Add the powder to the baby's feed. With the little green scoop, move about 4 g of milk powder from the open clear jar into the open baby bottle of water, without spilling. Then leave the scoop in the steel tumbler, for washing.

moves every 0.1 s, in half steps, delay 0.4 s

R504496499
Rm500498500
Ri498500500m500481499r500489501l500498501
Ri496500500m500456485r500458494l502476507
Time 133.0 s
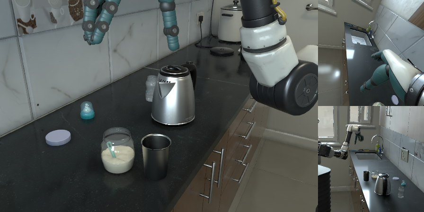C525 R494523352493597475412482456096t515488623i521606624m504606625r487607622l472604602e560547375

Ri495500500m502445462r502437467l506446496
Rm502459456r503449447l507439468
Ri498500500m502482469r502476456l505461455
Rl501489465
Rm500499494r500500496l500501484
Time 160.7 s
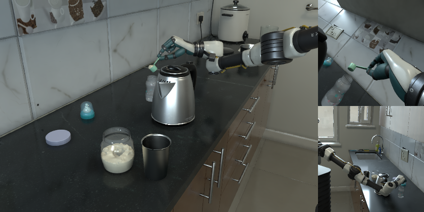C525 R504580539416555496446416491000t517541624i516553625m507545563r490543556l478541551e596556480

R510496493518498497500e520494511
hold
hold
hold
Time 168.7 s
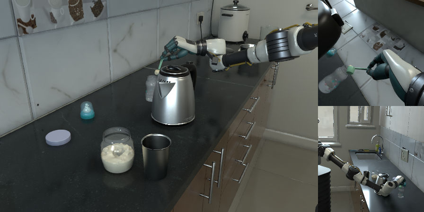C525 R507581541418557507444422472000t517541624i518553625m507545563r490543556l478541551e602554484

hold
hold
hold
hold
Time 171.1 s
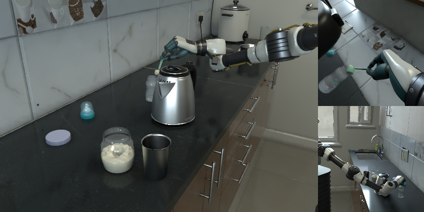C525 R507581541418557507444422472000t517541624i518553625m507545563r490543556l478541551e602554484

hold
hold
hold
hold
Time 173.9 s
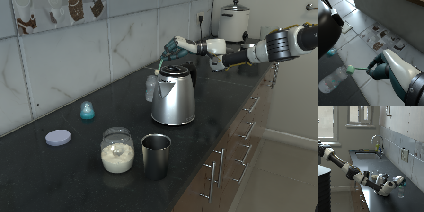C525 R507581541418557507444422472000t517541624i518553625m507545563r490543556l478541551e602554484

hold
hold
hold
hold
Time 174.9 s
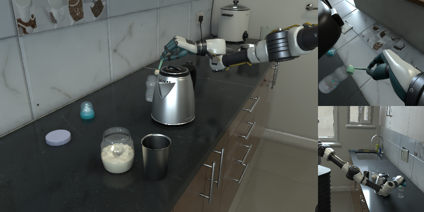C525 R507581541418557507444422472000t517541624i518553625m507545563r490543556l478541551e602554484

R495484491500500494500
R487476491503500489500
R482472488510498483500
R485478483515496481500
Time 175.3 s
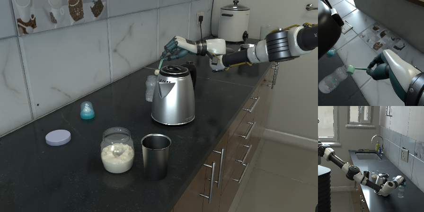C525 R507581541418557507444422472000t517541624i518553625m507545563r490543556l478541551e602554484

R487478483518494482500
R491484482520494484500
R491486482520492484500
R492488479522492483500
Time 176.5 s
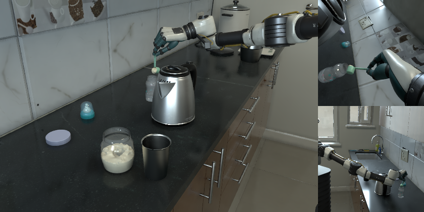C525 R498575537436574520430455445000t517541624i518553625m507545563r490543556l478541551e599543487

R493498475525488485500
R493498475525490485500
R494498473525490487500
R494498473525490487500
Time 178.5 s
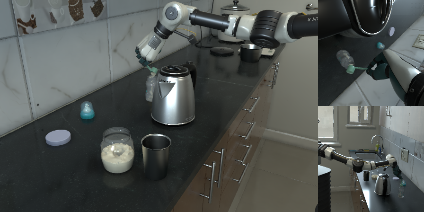C525 R488580520466562570453554430000t517541624i518553625m507545563r490543556l478541551e587542481

R500498494507502496500
hold
hold
hold
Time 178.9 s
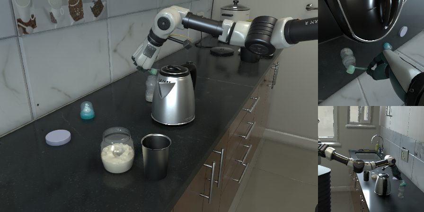C525 R487584518473552581457569441000t517541624i518553625m507545563r490543556l478541551e583546477

hold
hold
hold
hold
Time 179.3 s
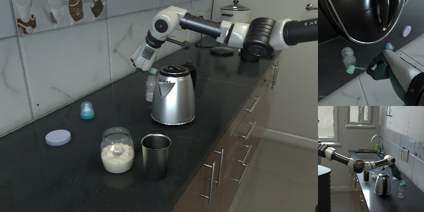C525 R486584518474550583458572444000t517541624i518553625m507545563r490543556l478541551e582547476

hold
hold
R506496498
hold
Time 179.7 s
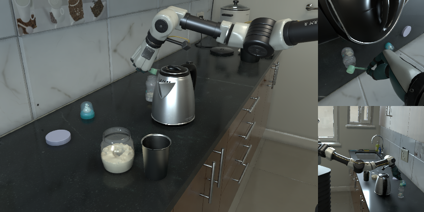C525 R486584518474550583458571444000t517541624i518553625m507545563r490543556l478541551e582547476

hold
hold
R503480495502498499500
R502462493503494497500
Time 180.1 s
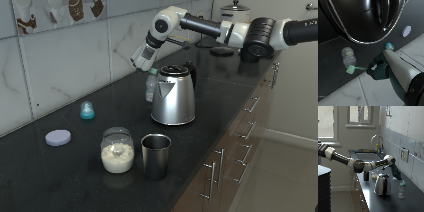C525 R487584518474550583458571444000t517541624i518553625m507545563r490543556l478541551e582547476

R504446484507484494500
R504440472506474490500
R503442445496470493500
R499446423483472499500
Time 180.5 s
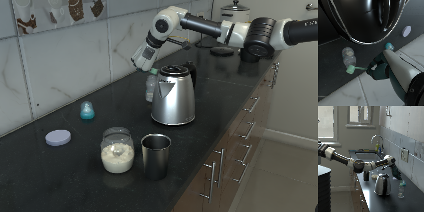C525 R487583517474550583459572444000t517541624i518553625m507545563r490543556l478541551e582546476

R499458409473474501500
R499468407468476503500
R500476402464478504500
R501480402463480502500
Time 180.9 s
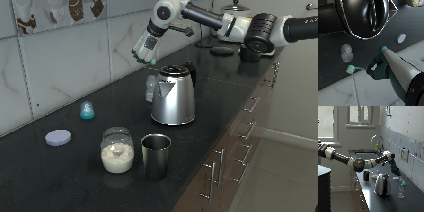C525 R486573512464550579471574440000t517541624i518553625m507545563r490543556l478541551e583543478

R503484399463484502500
R505486399463486500500
R509488398460488499500
R512490397460490497500
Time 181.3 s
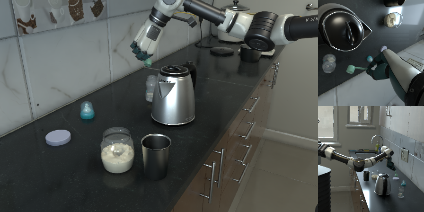C525 R485566493451563560482560422000t517541624i518553625m507545563r490543556l478541551e583543479

R514494396461490494500
R519496397461490494500
R520498393460490492500
R522500394462490492500
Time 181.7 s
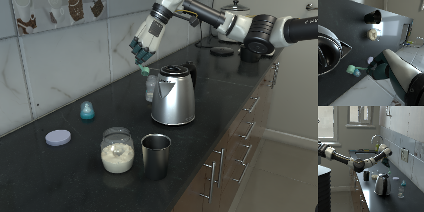C525 R486564472446576536490538408000t517541624i518553625m507545563r490543556l478541551e582545477

R525506389462486492500
R525510391464484491500
R526518393465484493500
R526524399470484496500
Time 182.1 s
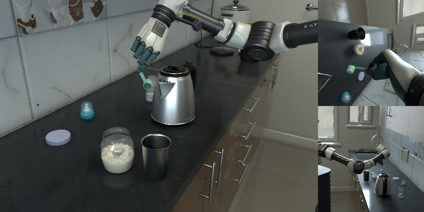C525 R489564450447584511498512401000t517541624i518553625m507545563r490543556l478541551e581550474

R523530419477486498500
R519532434484488500500
R513524459490492503500
R509516474494494502500
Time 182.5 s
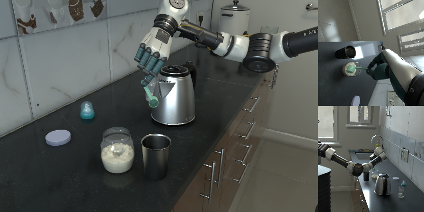C525 R493567427453587484508486401000t517541624i518553625m507545563r490543556l478541551e580558468

hold
hold
hold
hold
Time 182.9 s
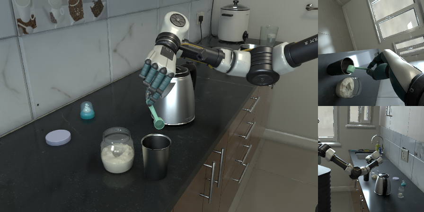C525 R497574413454584470516474405000t517541624i518553625m507545563r490543556l478541551e582566463

hold
R506508490499496504500
R509522481500490506500
R509540474503484510500
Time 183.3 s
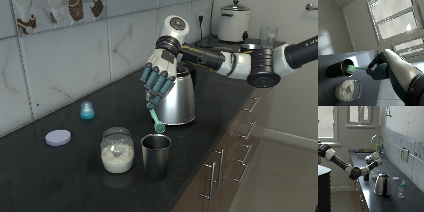C525 R497575412455583468517473405000t517541624i518553625m507545563r490543556l478541551e582567463

R509552474503482512500
R509560479508484512500
R506562484511486509500
R501556487514488506500
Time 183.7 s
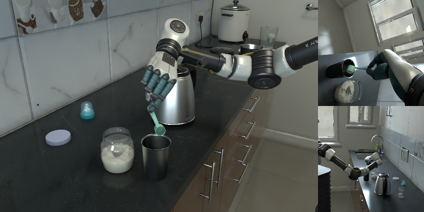C525 R498577410454582467520473406000t517541624i518553625m507545563r490543556l478541551e582568462

R499554490515492502500
R498542492515496500500
R498532494514498498500
R498522494512500497500
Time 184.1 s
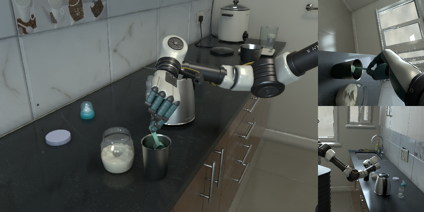C525 R499589406452580465533480408000t517541624i518553625m507545563r490543556l478541551e583574457

R499516496510502497500
R501506498506502498500
hold
hold
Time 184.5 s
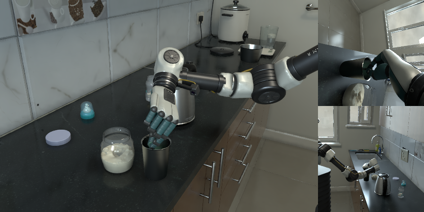C525 R498599405453583471537489408000t517541624i518553625m507545563r490543556l478541551e582576453

hold
Rt498494500i499503500
Rt498492501
Rt499492501i499503500
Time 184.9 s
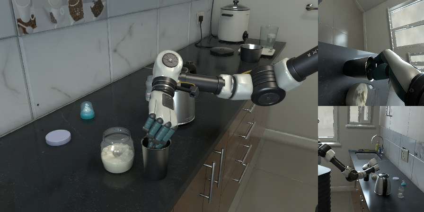C525 R498601405454585475536493407000t517541624i518553625m507545563r490543556l478541551e582577451

Rt499494501i500503500
Rt499500500i501503500m500500499
Rt499503500
Rt500504500i502501501
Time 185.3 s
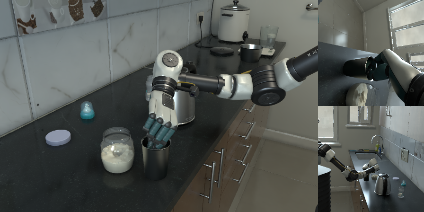C525 R498601405454585476536493407000t516537624i517555625m507545563r490543556l478541551e582577451

hold
hold
Ri502500500
hold
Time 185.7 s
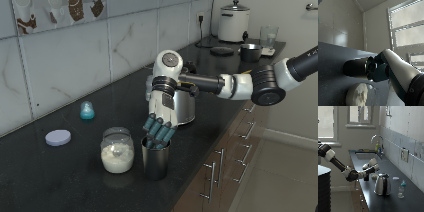C525 R498601405454585476536493407002t515534625i518558625m507545562r490543556l478541551e582577451

hold
R504484499
R506470498
R508458500
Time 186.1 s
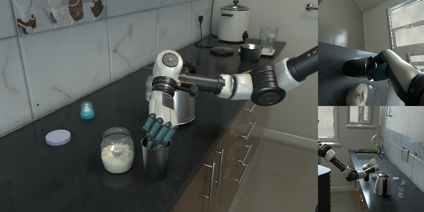C525 R498601405454585476536493407000t515537625i520558626m507545562r490543556l478541551e582577451

R509460502
R506472500
R504486499
hold
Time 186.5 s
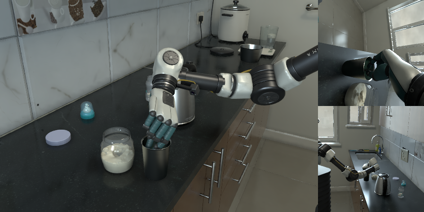C525 R498599405454585476536493407000t515536625i521558626m507545562r490543556l478541551e581576452

hold
hold
hold
R502498499
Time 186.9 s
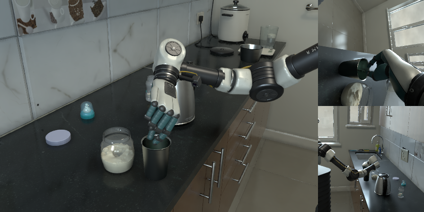C525 R499594405454585476536493407000t515536625i521558626m507545562r490543556l478541551e581574453

hold
hold
hold
R504484499t500488500i496509500m500499512r500497510l501498508
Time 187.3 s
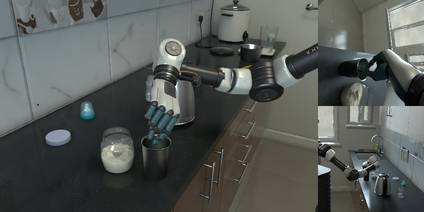C525 R499594405454585476536493407000t515536625i521558626m507545562r490543556l478541551e581574454

R506468500t500476500i495522500
R509446504t500468500i496531500
R514432504i497523499r500500502
R514424504r500500501l500500501
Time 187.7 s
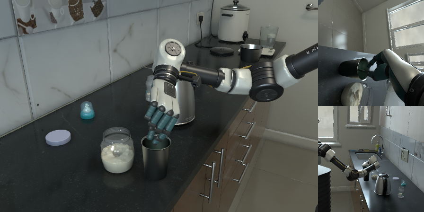C525 R499594405454585476536493407000t515536625i521558626m507545562r490543556l478541551e581574453

R511430503t500496499
R509450502
R506468500
R506484500
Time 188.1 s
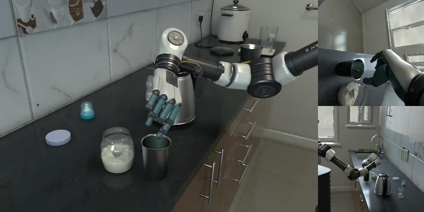C525 R500585406454585476536493407044t515507625i516588626m507544574r490540566l479539559e580571456

hold
hold
R501498498
hold
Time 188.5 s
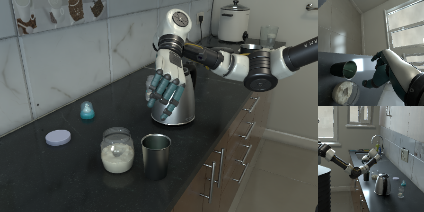C525 R502575407454585476536493407049t515503624i515591625m507544574r490540566l479539560e578568458

R501496498
hold
hold
hold
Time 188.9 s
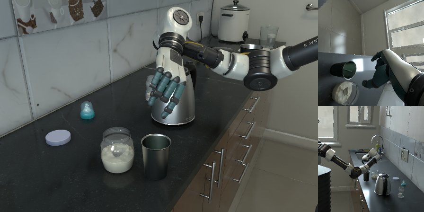C525 R502574407454585476536493407049t515503624i515591625m507544574r490540566l479539560e578567458

hold
hold
hold
hold
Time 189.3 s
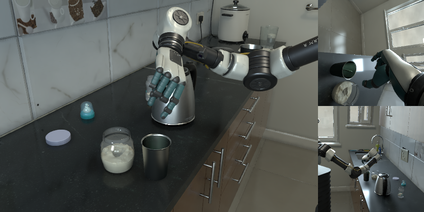C525 R502574407454585476536493407049t515503624i515591625m507544574r490540566l479539560e578567458

hold
hold
hold
hold
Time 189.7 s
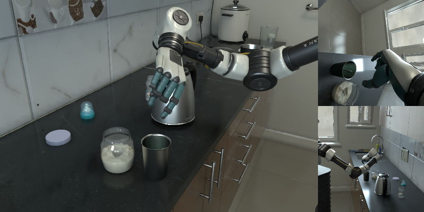C525 R502574407454585476536493407049t515503624i515591625m507544574r490540566l479539560e578567458

hold
hold
hold
hold
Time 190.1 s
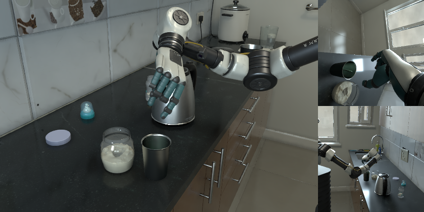C525 R502574407454585476536493407049t515503624i515591625m507544574r490540566l479539560e578567458

hold
hold
hold
hold
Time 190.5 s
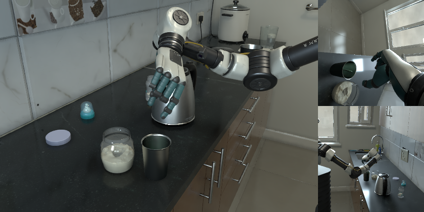C525 R502574407454585476536493407049t515503624i515591625m507544574r490540566l479539560e578567458

done
